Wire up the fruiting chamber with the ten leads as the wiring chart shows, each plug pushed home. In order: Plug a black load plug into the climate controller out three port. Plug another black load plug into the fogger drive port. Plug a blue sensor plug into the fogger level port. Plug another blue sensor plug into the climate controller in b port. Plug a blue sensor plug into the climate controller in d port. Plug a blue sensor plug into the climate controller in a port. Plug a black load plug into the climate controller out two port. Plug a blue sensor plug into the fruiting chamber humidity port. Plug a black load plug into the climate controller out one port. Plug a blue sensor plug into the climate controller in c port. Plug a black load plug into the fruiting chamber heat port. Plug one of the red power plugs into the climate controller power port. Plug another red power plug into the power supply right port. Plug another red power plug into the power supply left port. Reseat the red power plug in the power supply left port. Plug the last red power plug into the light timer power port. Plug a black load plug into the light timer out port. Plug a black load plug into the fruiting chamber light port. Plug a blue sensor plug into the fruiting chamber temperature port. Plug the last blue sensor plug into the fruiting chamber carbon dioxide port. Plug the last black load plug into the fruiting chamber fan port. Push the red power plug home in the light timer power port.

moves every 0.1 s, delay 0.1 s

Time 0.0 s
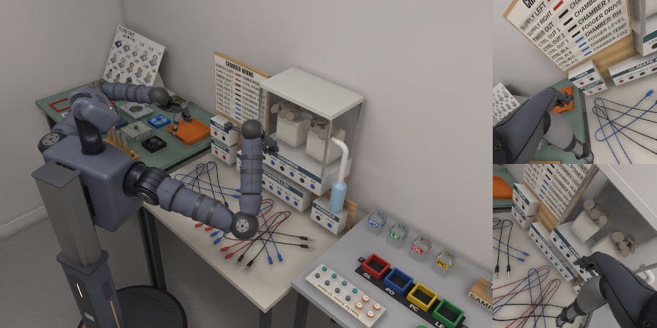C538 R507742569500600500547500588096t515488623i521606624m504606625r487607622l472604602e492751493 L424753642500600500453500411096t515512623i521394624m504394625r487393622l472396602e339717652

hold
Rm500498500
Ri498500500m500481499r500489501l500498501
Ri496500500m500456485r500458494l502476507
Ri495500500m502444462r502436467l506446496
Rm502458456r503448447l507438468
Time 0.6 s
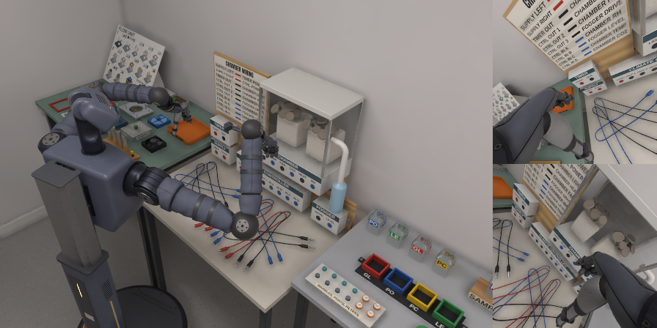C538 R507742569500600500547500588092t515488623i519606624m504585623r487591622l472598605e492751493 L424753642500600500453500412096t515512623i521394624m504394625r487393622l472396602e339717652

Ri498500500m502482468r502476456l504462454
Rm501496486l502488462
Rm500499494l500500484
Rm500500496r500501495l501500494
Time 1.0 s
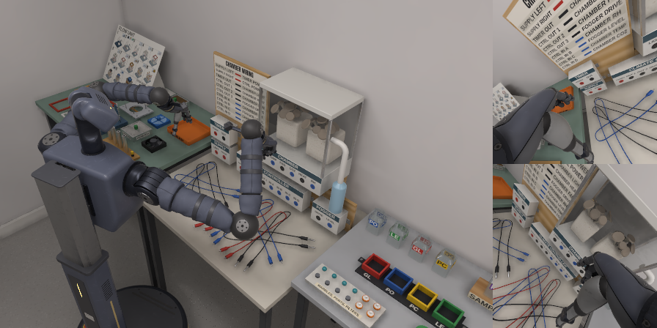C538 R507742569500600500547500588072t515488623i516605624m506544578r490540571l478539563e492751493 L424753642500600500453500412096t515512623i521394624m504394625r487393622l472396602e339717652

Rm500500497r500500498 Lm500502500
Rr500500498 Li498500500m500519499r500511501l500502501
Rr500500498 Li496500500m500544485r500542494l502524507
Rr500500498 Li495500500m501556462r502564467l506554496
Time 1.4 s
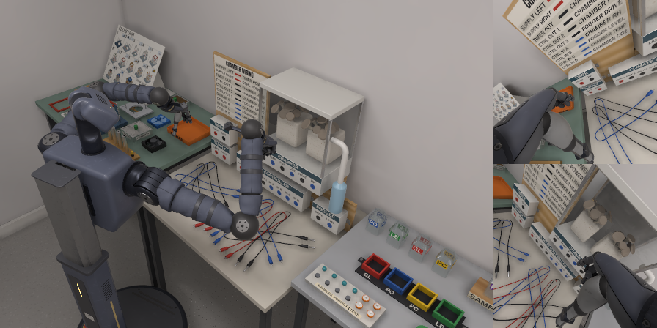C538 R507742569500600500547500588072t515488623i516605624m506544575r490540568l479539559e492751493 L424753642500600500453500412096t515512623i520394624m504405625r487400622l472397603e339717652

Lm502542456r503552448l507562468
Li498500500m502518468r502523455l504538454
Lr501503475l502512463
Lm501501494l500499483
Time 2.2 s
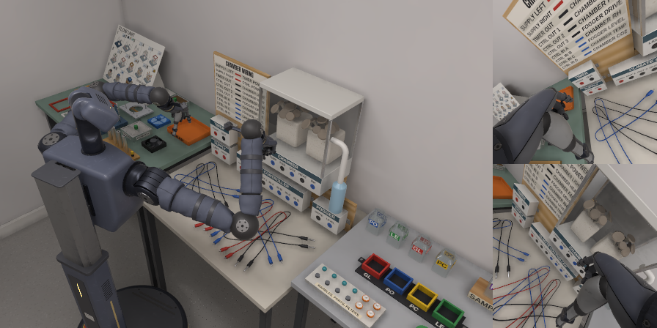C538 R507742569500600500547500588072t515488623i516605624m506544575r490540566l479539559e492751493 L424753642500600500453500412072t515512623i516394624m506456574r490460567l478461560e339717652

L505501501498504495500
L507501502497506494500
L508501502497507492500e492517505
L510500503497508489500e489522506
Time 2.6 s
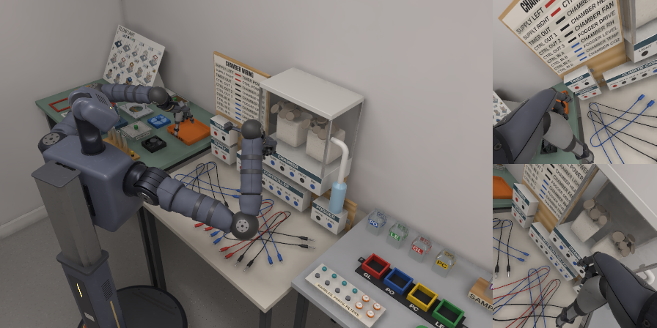C538 R507742569500600500547500588072t515488623i516605624m506544575r490540566l479539559e492751493 L427753642506600497448500415072t515512623i516394624m506456574r490460566l479461560e337720653

L510499504497510487500e486524506
L510497506498511485500e482526506
L509495508499510484500e482529505
L507493511500510482500e480530503
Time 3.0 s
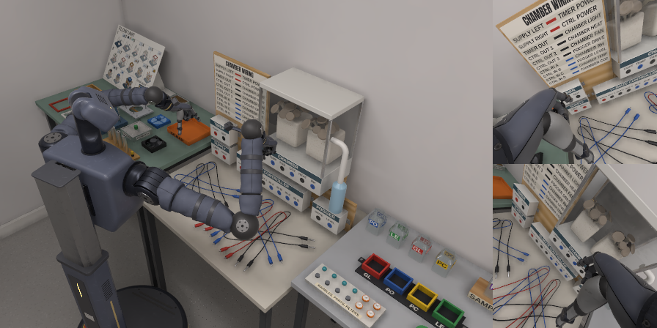C538 R507742570500600500547500588072t515488623i516605624m506544575r490540566l479539559e492751493 L433752644526596490436510424072t515512623i516394624m506456574r490460566l479461560e331730656

L504490514502511480500e474532502
L500488517505510478500e471535500
L495486520507508477500e470536497
L489484522510507477500e468536494
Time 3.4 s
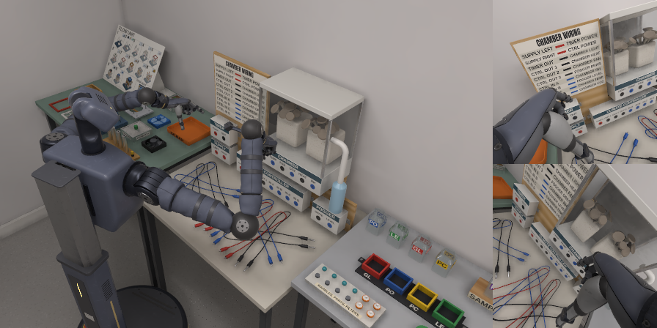C538 R507742570500600500547500588072t515488623i516605624m506544575r490540566l479539559e492751493 L435747651552585489431534436072t515512623i516394624m506456574r490460566l479461560e321744657

L482482524514506477500e465535491
L475482525518504477500e463534488
L468482525521502478500e461531485
L462483523524500480500e459528482
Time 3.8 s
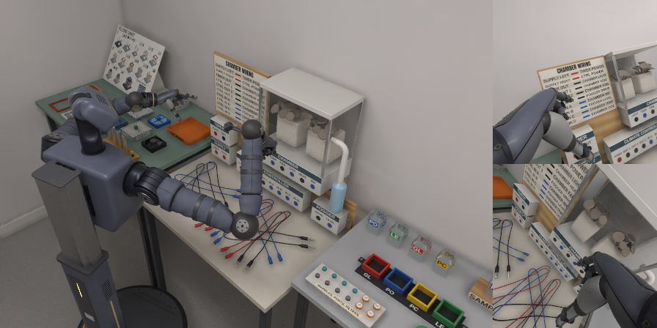C538 R507742570500600500547500588072t515488623i516605624m506544575r490540566l479539559e492751493 L427738662577564501444568453072t515512623i516394624m506456574r490460566l479461560e306758653

L455484521529498482500e457524478
L449485518535495485500
L443488514542493489500
L440492509550490496500
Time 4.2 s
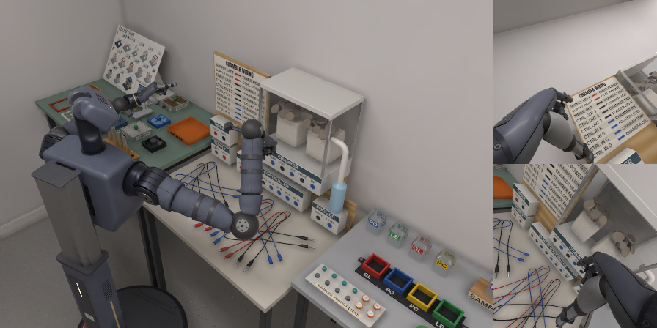C538 R507742570500600500547500588072t515488623i516605624m506544575r490540566l479539559e492751493 L407730671589536529465593491072t515512623i516394624m506456574r490460566l479461560e287768644

L440496502558488503500
L446501494563489511500
L456508489564491518500e455473473
L466515485562495522500e463469476
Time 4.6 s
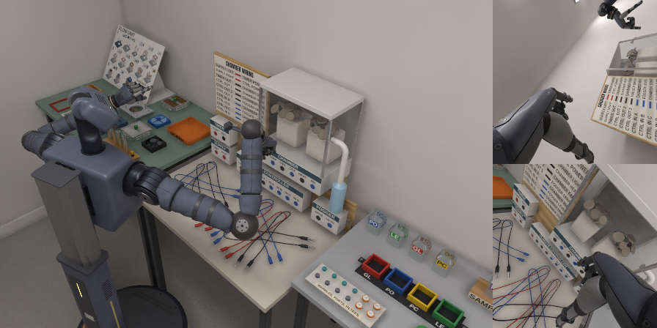C538 R507742570500600500547500588072t515488623i516605624m506544575r490540566l479539559e492751493 L382728672580501560454565560072t515512623i516394624m506456574r490460566l479461560e265765631

L473522483560499526500e469464479
L476527484557503528500e474458482
L478532484554508530500e480458485
L478535485550512532500e485457487
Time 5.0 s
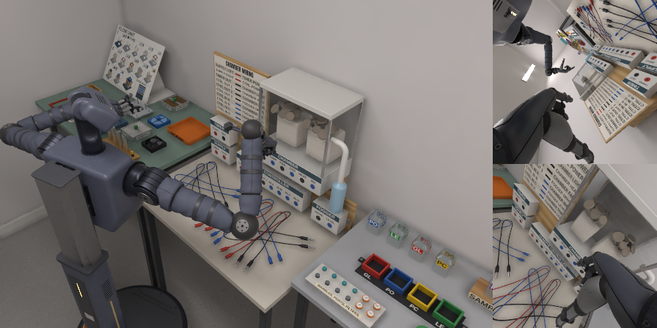C538 R507742570500600500547500588072t515488623i516605624m506544575r490540566l479539559e492751493 L371736666583482553445488582072t515512623i516394624m506456574r490460566l479461560e250750621

L477537488546515534500e491457491
L474537491541518534500e496458493
L471534495537520534500e499459495
L470532498532521534500e504462499
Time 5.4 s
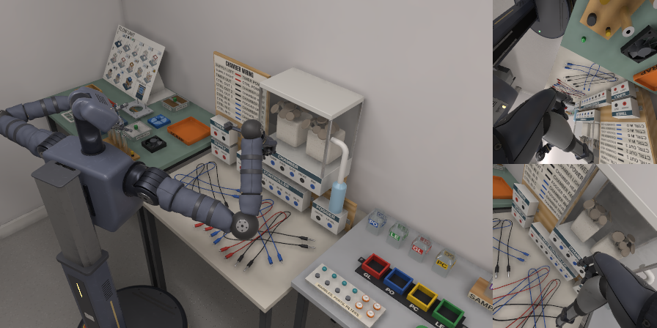C538 R507742569500600500547500588072t515488623i516605624m506544575r490540566l479539559e492751493 L360755659598504520493413549072t515512623i516394624m506456574r490460566l479461560e246732617

L470526501528521533500e507463501
L470522503524521531500e509465502
L472516506521520529500e511468503
L474511507517519527500e511472504
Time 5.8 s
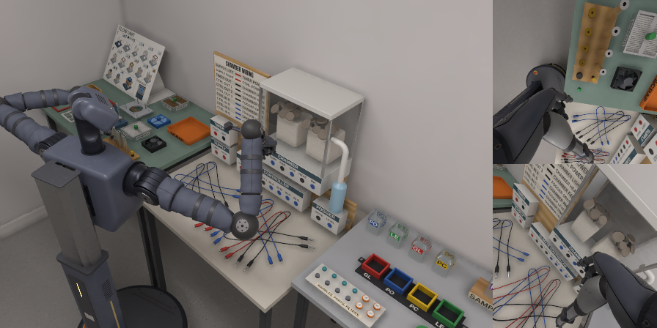C538 R507742570500600500547500588072t515488623i516605624m506544575r490540566l479539559e492751493 L347767659589546499546411504072t515512623i516394624m506456574r490460566l479461560e248717617

L477507508514517524500e512476505
L480504508512515521500e512479504
L484502508510512518500e511482504
L487500507508510515500e510486504
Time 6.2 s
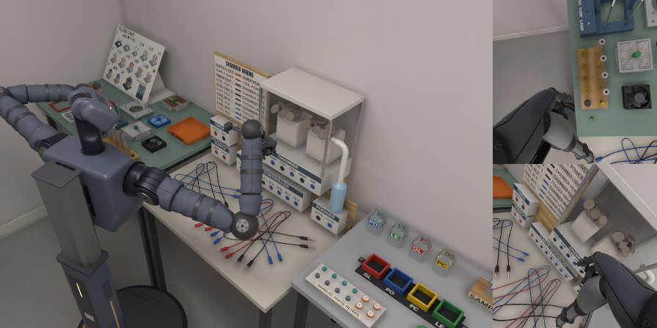C538 R507742570500600500547500588072t515488623i516605624m506544575r490540566l479539559e492751493 L336771662566575492571435473072t515512623i516394624m506456574r490460566l479461560e253706619

L490498505506508512500e508490503
L493499504504505509500e506493503
L497499503502503505500
L499500501
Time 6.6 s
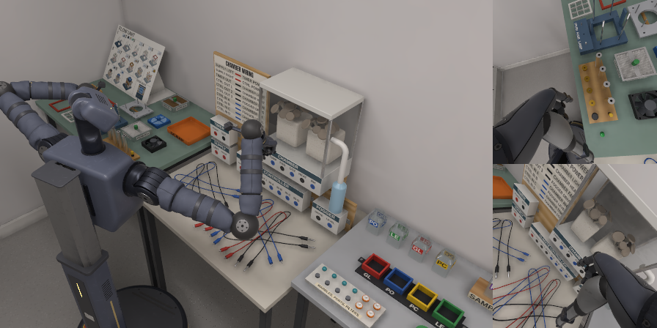C538 R507742569500600500547500588072t515488623i516605624m506544575r490540566l479539559e492751493 L332771664553584492576449461072t515512623i516394624m506456574r490460566l479461560e257702620

hold
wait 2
B500500496
B500500489
B500500479
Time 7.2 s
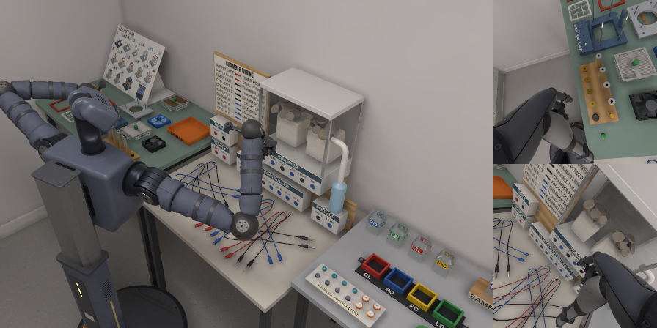C538 R507742569500600500547500588072t515488623i516605624m506544575r490540566l479539559e492751493 L332771664551585492577450460072t515512623i516394624m506456574r490460566l479461560e257701621

R500500499 B500500470
B500500461
R501500499 L501499500 B500500454
L501500500 B500500447
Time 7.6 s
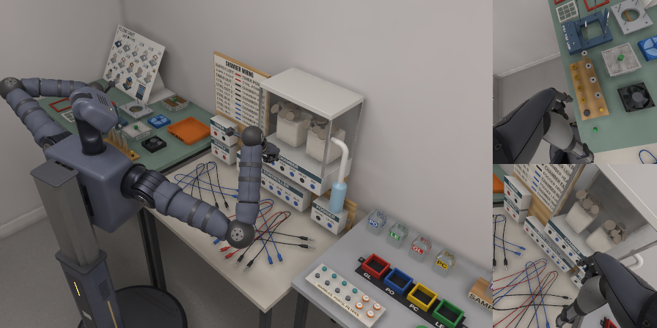C538 R509742556500600500554500584072t515488623i516605624m506544575r490540566l479539559e488751482 L343771666551585487573450453072t515512623i516394624m506456574r490460566l479461560e265701629

R500500499 B500500441
B500500435
R500500499 B500500430
L501499499 B500500426
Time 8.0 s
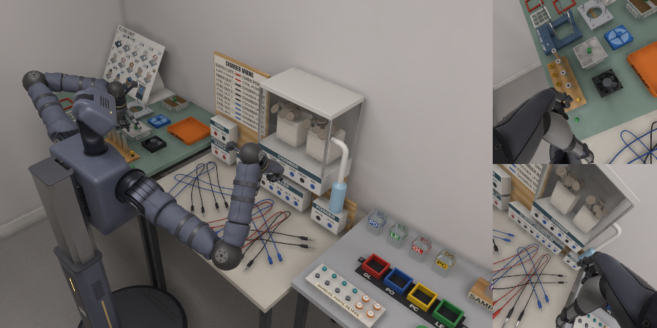C538 R511742529500600500568500573072t515488623i516605624m506544575r490540566l479539559e477751460 L367771667548585479563450441072t515512623i516394624m506456574r490460566l479461560e284701644

R500500499 B500500422
B500500420
B500500418
B500500418
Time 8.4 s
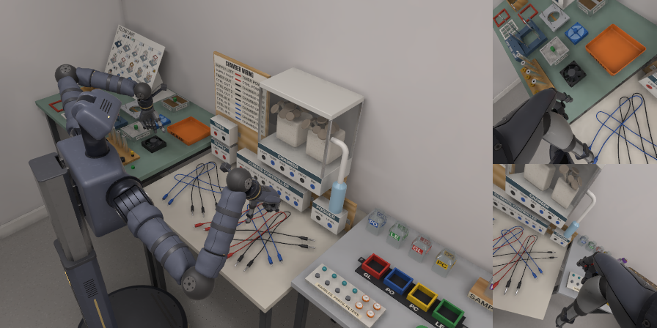C538 R507742498500600500582500558072t515488623i516605624m506544575r490540566l479539559e457751434 L394771662542585470550450430072t515512623i516394624m506456574r490460566l479461560e312701658

B500500418
B500500420
B500500423
B500500427
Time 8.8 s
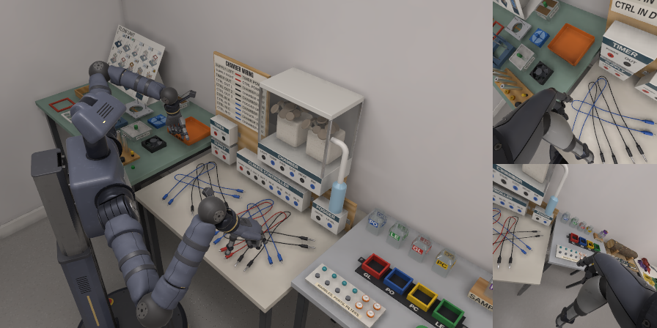C538 R492742459500600500594500533072t515488623i516605624m506544575r490540566l479539559e430751413 L428771647532585459529450418072t515512623i516394624m506456574r490460566l479461560e344701666

B500500431
B500500436
B500500442
L500500501 B500500449
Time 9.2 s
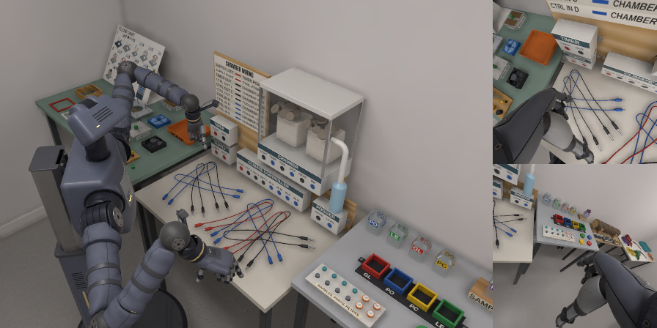C538 R473742432500600500599500513072t515488623i516605624m506544575r490540566l479539559e403751401 L451771630523585453511450414072t515512623i516394624m506456574r490460566l479461560e372701666

B500500456
R500500501 L499500501 B500500464
L499500501500500499500 B500500473
B500500482
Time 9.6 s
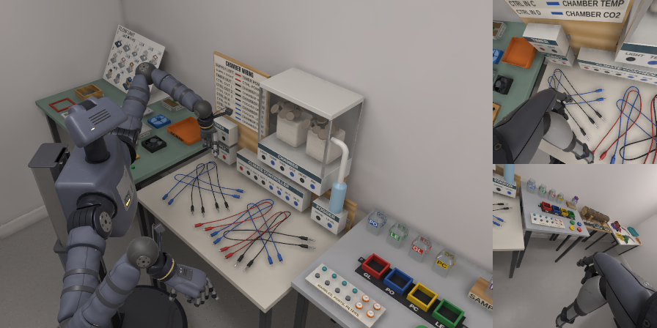C538 R458742417500600500600500499072t515488623i516605624m506544575r490540566l479539559e384751396 L463771616516585451499450413072t515512623i516394624m506456574r490460566l479461560e390701663

R501499501 B500500490
R501499502 L499500501 B504500497
B517500500
L501501501 B532500501
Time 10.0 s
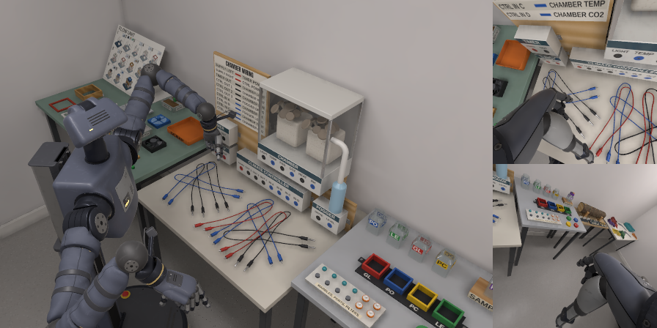C538 R454742414500600500600500495072t515488623i516605624m506544575r490540566l479539559e379751395 L466771613515585450495450413072t515512623i516394624m506456574r490460566l479461560e395701662

B541500501
B540500501
B529500500
R495498500 B512500501
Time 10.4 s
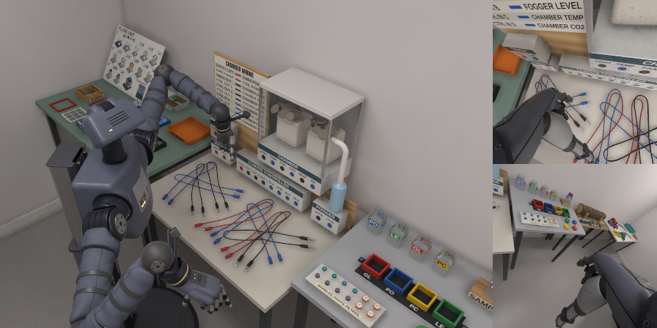C538 R472742414500600500600500495072t515488623i516605624m506544575r490540566l479539559e395751394 L483772612515585450496450414072t515512623i516394624m506456574r490460566l479461560e410702662

B501500505
B498500513
B499500523
R506502501 B500500533
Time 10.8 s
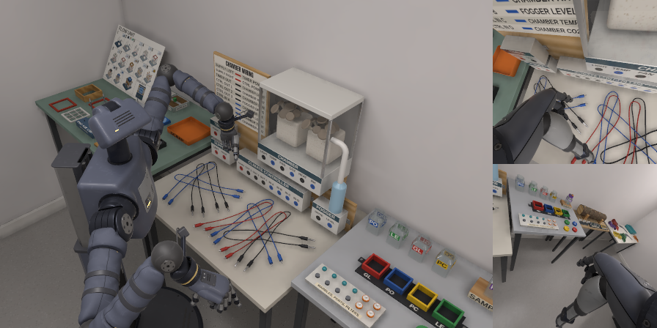C538 R474741415500600500600500497072t515488623i516605624m506544575r490540566l479539559e400751394 L482770614516585450497450413072t515512623i516394624m506456574r490460566l479461560e411701662

B501500541
L500500501 B500500549
R497498501 L496499501 B500500556
B500500562
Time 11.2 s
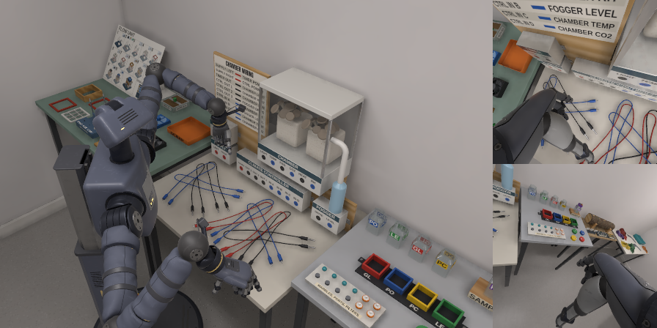C538 R488742425500600500600500507072t515488623i516605624m506544575r490540566l479539559e417751398 L476771624521585452506450414072t515512623i516394624m506456574r490460566l479461560e395701665

B500500567
B500500572
R501500501 L500500501 B500500576
B500500579
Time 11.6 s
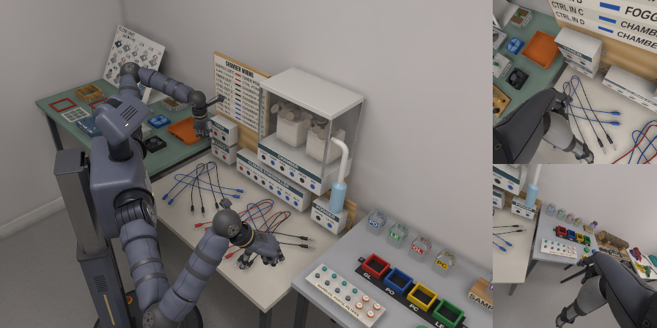C538 R508742452500600500596500529072t515488623i516605624m506544575r490540566l479539559e443750409 L452771643531585458525450417072t515512623i516394624m506456574r490460566l479461560e368702666

L498499500500499500500 B500500581
B500500582
L501500500 B500500581
B500500579
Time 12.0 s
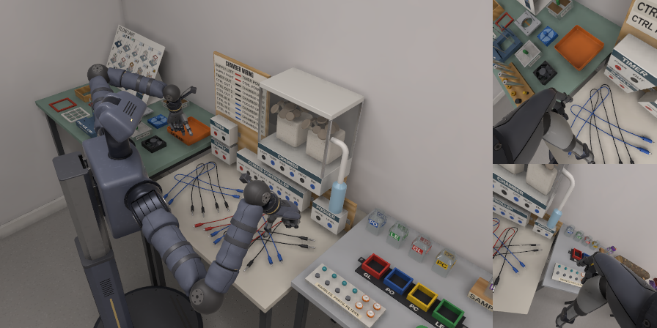C538 R523742486500600500586500551072t515488623i516605624m506544575r490540566l479539559e471750428 L423771658540585467545450426072t515512623i516394624m506456574r490460566l479461560e336702660

B500500577
B500500574
B500500570
B500500564
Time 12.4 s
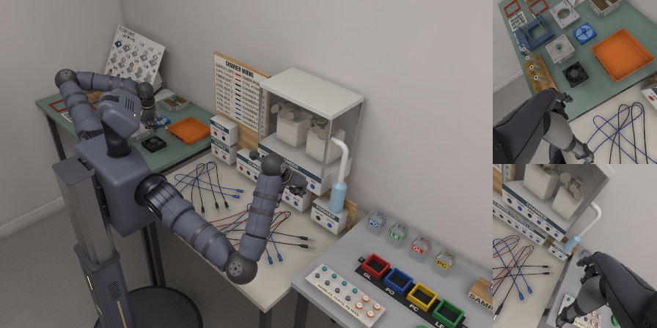C538 R530742522500600500572500570072t515488623i516605624m506544575r490540566l479539559e492750452 L392771665547585477561450438072t515512623i516394624m506456574r490460566l479461560e307702646

B500500558
L501500499 B500500551
R500500499 B500500543
B500500535
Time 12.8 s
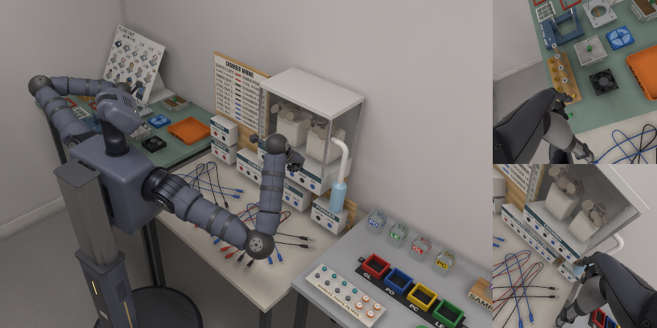C538 R529742549500600500558500581072t515488623i516605624m506544575r490540566l479539559e505750474 L368771666550585486571450450072t515512623i516394624m506456574r490460566l479461560e288702632

B500500526
R501500499 L501500500500501500500 B500500518
R501500498 B500500508
hold
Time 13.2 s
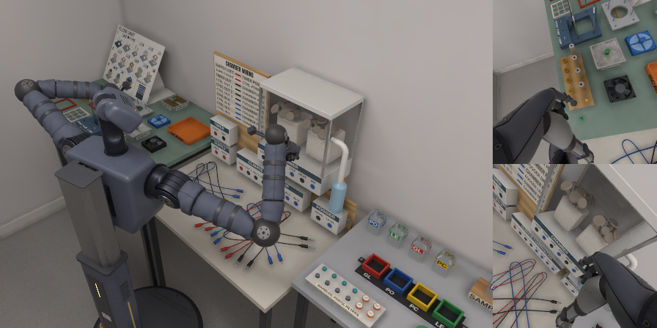C538 R527742562500600500551500586072t515488623i516605624m506544575r490540566l479539559e509750485 L357771664551585490575450456072t515512623i516394624m506456574r490460566l479461560e280702624

hold
hold
L500500500
hold
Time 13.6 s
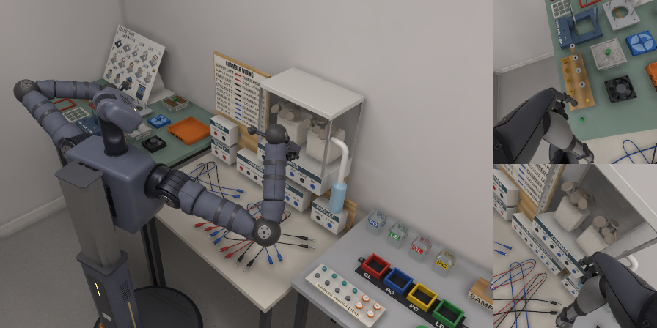C538 R527742562500600500551500586072t515488623i516605624m506544575r490540566l479539559e509751486 L357771664551585490575450456072t515512623i516394624m506456574r490460566l479461560e280702624

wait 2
R501500501
R502499502501500498500
R503497504502500497500
R503497507502500496500
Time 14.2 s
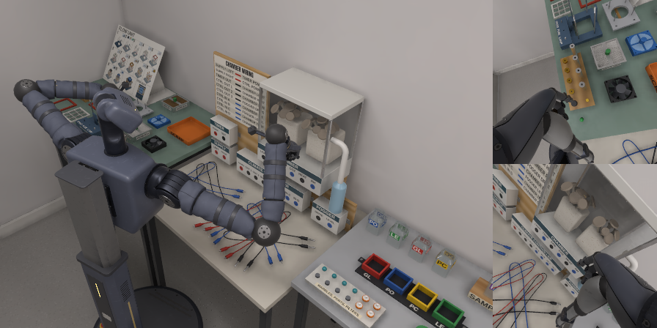C538 R528741562501600500551499586072t515488623i516605624m506544575r490540566l479539559e509751486 L357771664551585490575450456072t515512623i516394624m506456574r490460566l479461560e280701624

R505496509503500494500e499493495
R507494511504500492500e499492494
R507493513504500491500e500493496
R507492515505499489500e499490495
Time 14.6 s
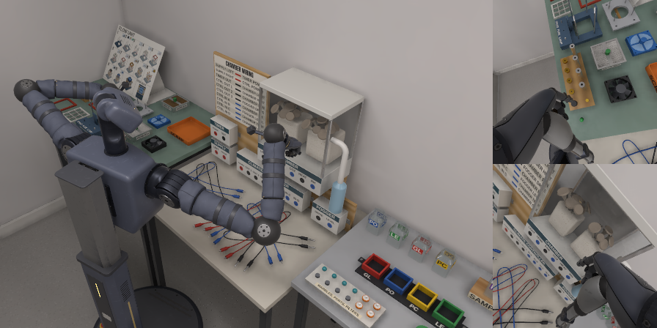C538 R530740566510599505550491586072t515488623i516605624m506544575r490540566l479539559e509748484 L357771664551585490575450456072t515512623i516394624m506456574r490460566l479461560e280701624

R508490517506498487500
R507489519506497486500
R506487522507496485500e499487495
R504486524507494484500
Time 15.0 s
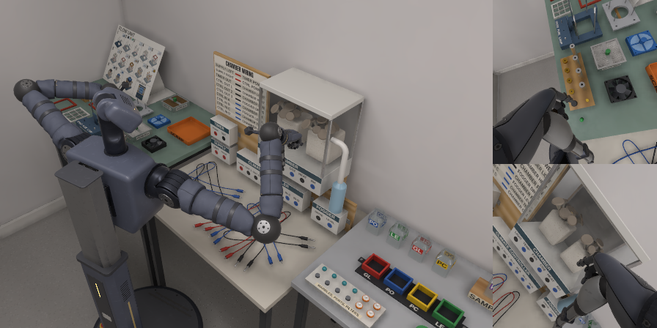C538 R534735574527595513544476586072t515488623i516605624m506544575r490540566l479539559e509743483 L357771664551585490575450456072t515512623i516394624m506456574r490460566l479461560e280701624

R501485526506492482500
R497484528507490481500
R493486530507489480500
R489494531505488479500
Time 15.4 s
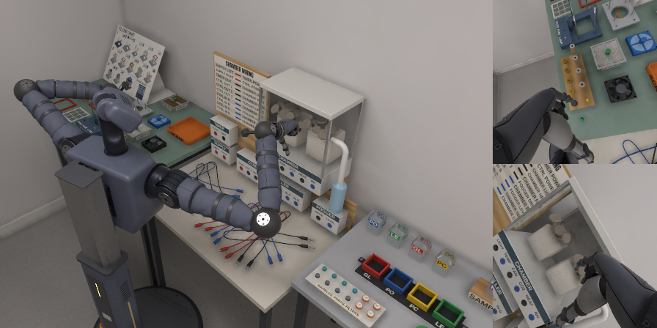C538 R536728586549583526526458587072t515488623i516605624m506544575r490540566l479539559e509735481 L357771664551585490575450456072t515512623i516394624m506456574r490460566l479461560e280701624

R489507528502490479500
R491521522498493481500
R494530515493493479500
R496525511489489471500e500497501
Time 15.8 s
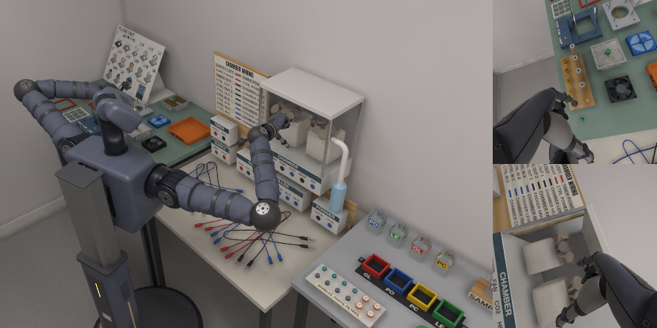C538 R532730598567565536499452588072t515488623i516606624m506544575r490540566l479539559e508727481 L357771664551585490575450456072t515512623i516394624m506456574r490460566l479461560e280701624

R496511511486484463500e498489499
R495500510484480458500e496483497
R493499507483479457500e494481494
R491499504485478457500e492482492
